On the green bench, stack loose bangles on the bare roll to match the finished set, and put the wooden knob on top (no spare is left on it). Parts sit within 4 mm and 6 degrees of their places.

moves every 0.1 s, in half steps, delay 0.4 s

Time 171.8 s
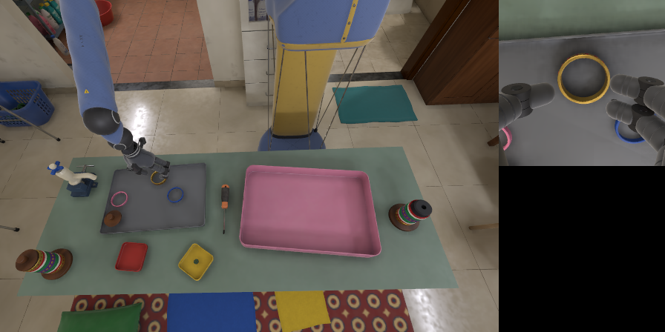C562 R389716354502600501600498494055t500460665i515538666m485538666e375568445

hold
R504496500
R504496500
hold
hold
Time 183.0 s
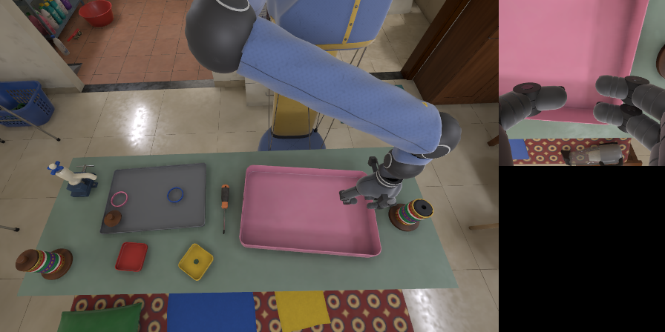C562 R578682308502600499600498495024t500476658i515522659m485522659e481554340

R387496502e411498536
R388496500e410496540
R388498500e414498543
R387498502e414498547
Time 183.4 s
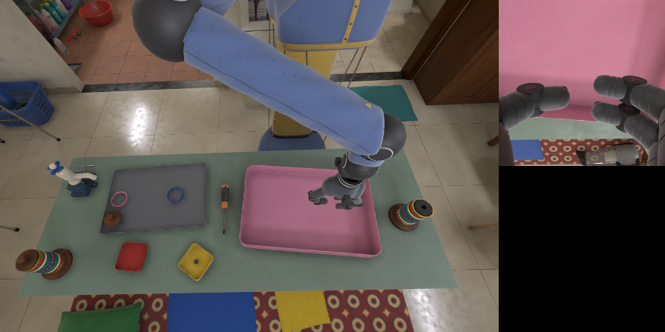C562 R557683308502600499600498495022t500477658i515521660m485521659e465553345

R387498502e417498549
R387496502e423498550
R387496502e425500552
R387496502e425500556
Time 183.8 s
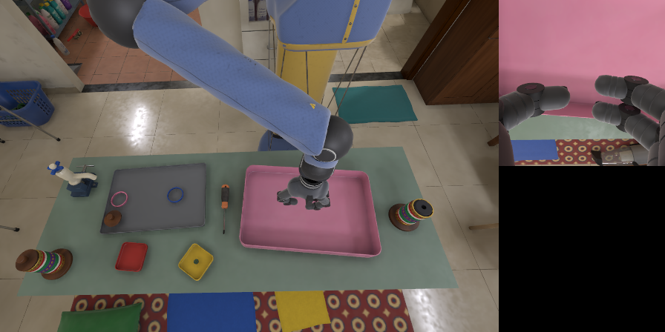C562 R529682308502600499600498495023t500476659i515522660m485522660e441551357

R387498502e433502554
R387498502e439502553
R387496502e439506555
R387496502e443502555
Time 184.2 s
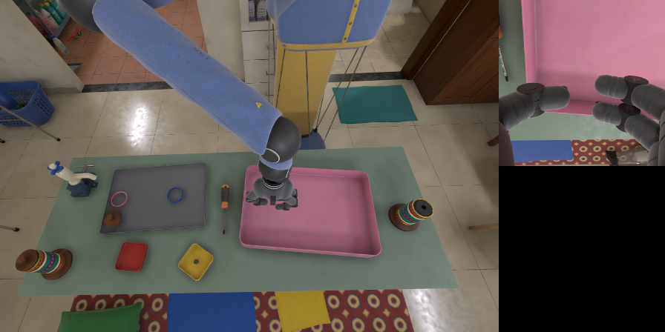C562 R505682308502600499600498495023t500476659i515522660m485522660e424550368

R387498502e447502556
R387496502e451504554
R387496502e455508550
R387496502e460506549
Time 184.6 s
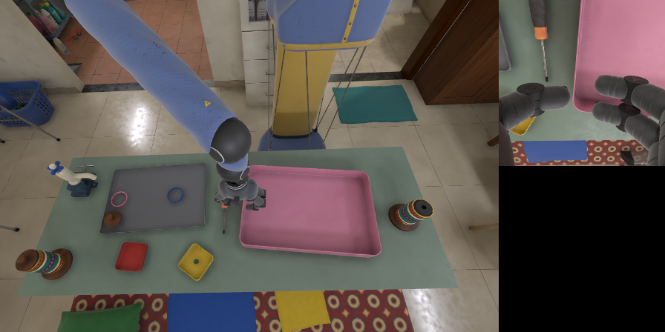C562 R480682308502600500600498495023t500476659i515522660m485522660e411550381

R387498502e462508549
R387496502e466508545
R387496502e473508538
R390496500e475508536
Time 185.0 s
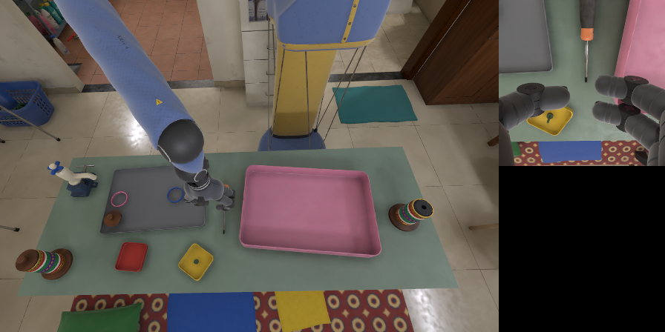C562 R456682308502600500600498495023t500476659i515522660m485522660e401551392

R387496502e477510534
R387496502e477526532
R387496502
R385498504
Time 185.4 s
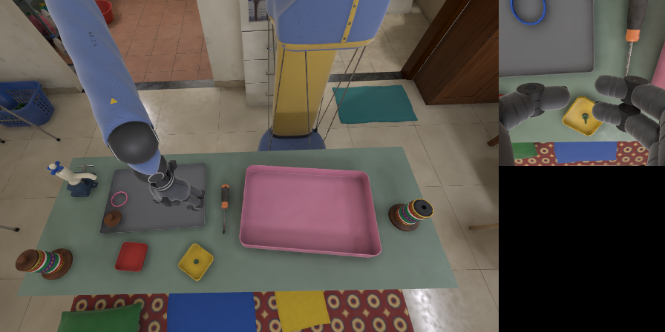C562 R431682308502600500600498495023t500476659i515522660m485522660e394552402

R387498502
R389500502
R389504502e503508494
R387510502500500502500
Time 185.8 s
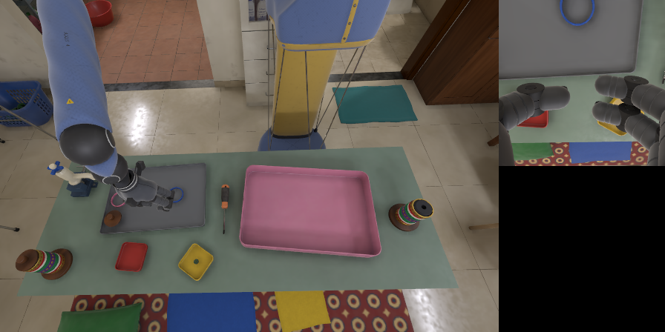C562 R410682308502600500600498495023t500476659i515522660m485522660e390555408

R390516500e505530486
R393530503e508542481
R397546503
R409558502
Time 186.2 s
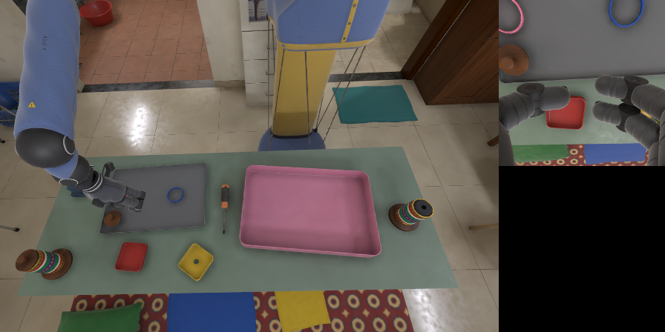C562 R383684308502600500600498495023t500476659i515522660m485522660e388557411

R424570501
R442574501
R470562501
R490544503e518550475
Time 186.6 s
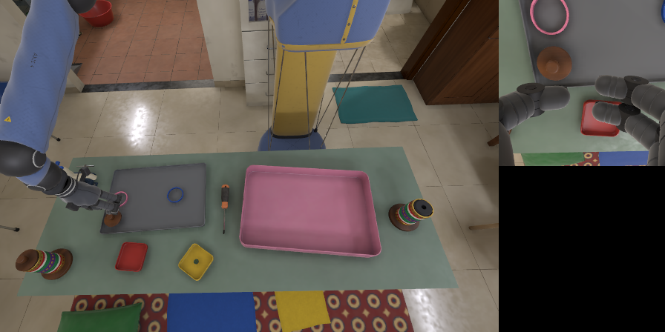C562 R361694308502600500600498495023t500476659i515522660m485522660e390565406

R502518502e512534483
Re509522487
R504496502
hold
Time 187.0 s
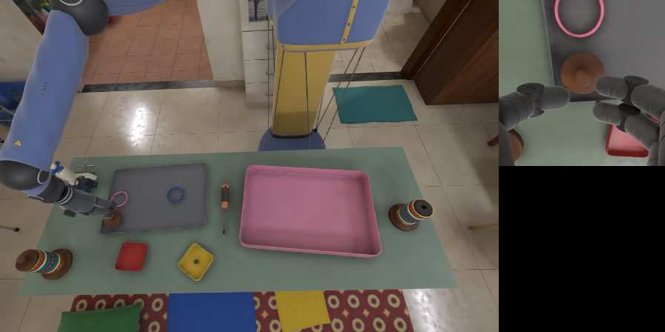C562 R352707308502600500600498496023t500476659i515522660m485522660e394574401

R504502500
R506514501
R506528503
R504536502
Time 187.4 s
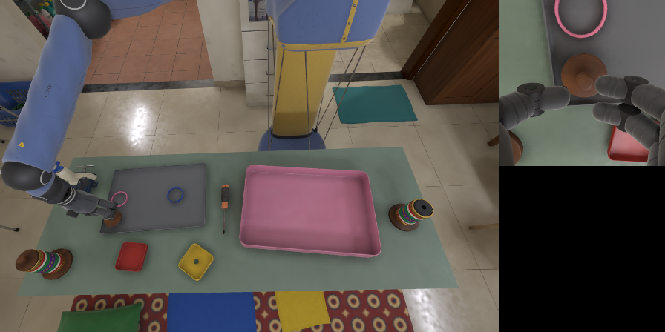C562 R352708308501600500600499495023t500476659i515522660m485522660e394575401

R504538502
R504530502
R504518504
R504506504
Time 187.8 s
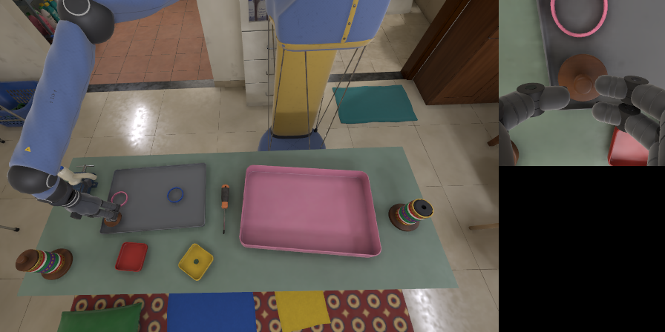C562 R352714308501600500600499495023t500476659i515522660m485522660e395579399

hold
hold
Rt500505500i500495500m500495500
hold
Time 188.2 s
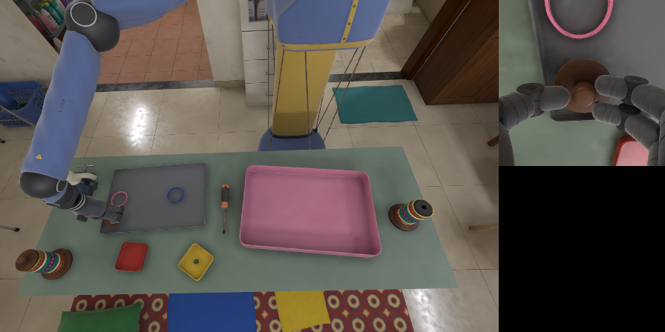C562 R353720308501600500600499495023t500476659i515522660m485522660e396582398

Rt500505500i500495500m500495500
Rt500503500i500495500m500495500
Rt500500499i500498499m500499499
Rt500502498i500497498m500497498
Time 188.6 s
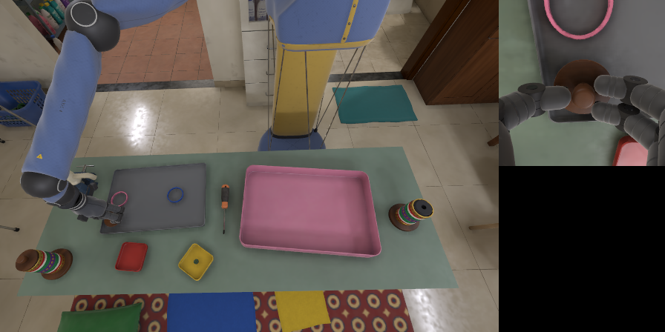C562 R353720308501600500600499495016t500480659i515519660m485519660e396582398

R502496502t500505496i500495497m500496497
hold
Rt500507497i500494498m500495498
Rt500506498
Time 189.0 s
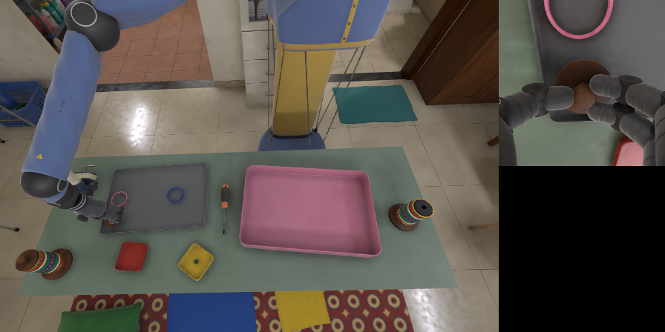C562 R353720308501600500600499495013t500481658i515517660m485516660e396582398

hold
hold
Ri500494497
hold
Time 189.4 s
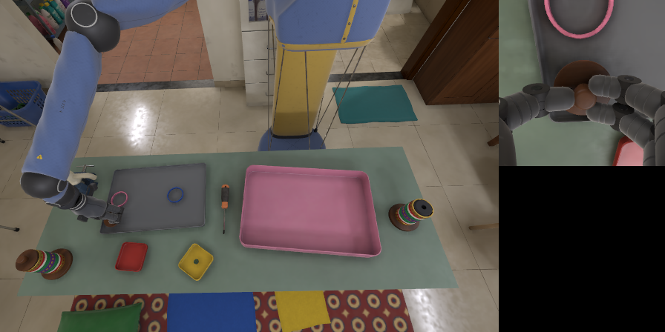C562 R352720308501600500600499495011t500482657i515516660m485515659e396582398

R504494504
R506492505
hold
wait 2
R502486504
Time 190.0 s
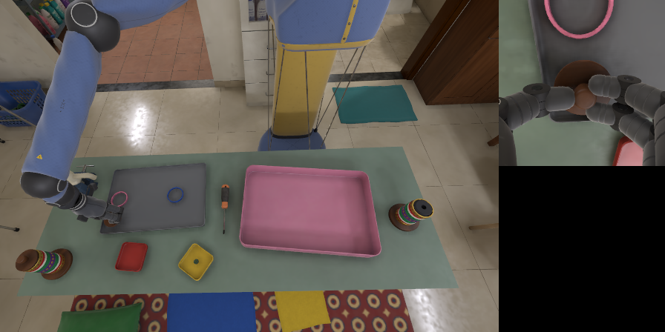C562 R352720308501600500600499495011t500482658i515516660m485515659e396582398

R504472504
R506454505
R514438503
R530420505
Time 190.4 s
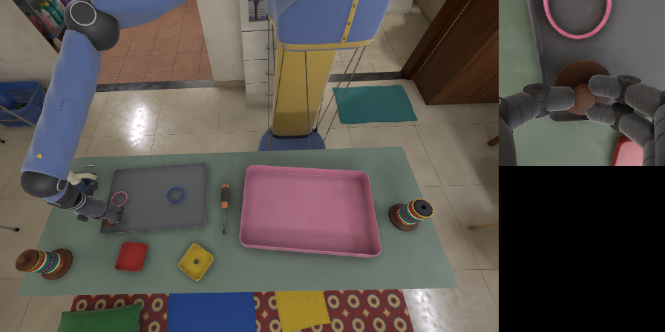C562 R353719308501600500600499496011t500482658i515516660m485515659e396581399

R550406502e486454517
R564404504e488450519
R574410502
R588428504
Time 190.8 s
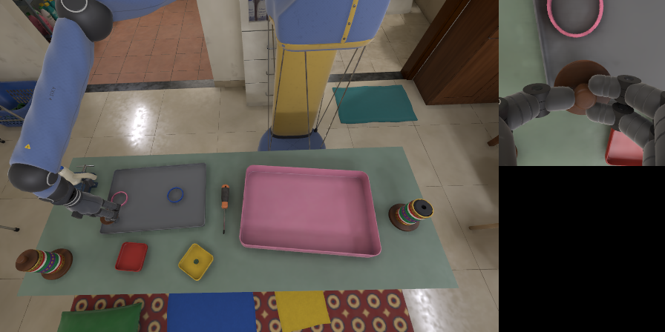C562 R356707308501600499600499495011t500482658i515516660m485515659e392574404

R598444502
R606460501
R612470502
R616480502e507494487
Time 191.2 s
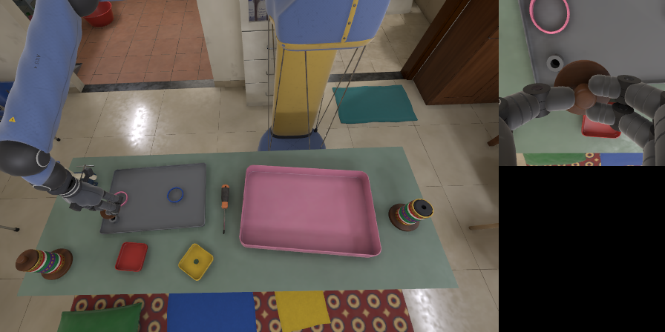C562 R370689308500600499600500495011t500482658i515516660m485515659e387564412

R616486502e510494481
R616492502e512498477
R616496502e517500469
R616500502e519504466
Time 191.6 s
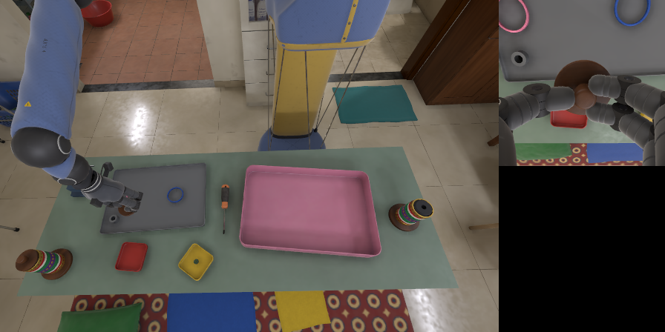C562 R393683308500600499600500495011t500482658i515516660m485515659e386562413

R614496502e519502466
R614498504e521504464
R614496502e521504464
R614496502e528504456
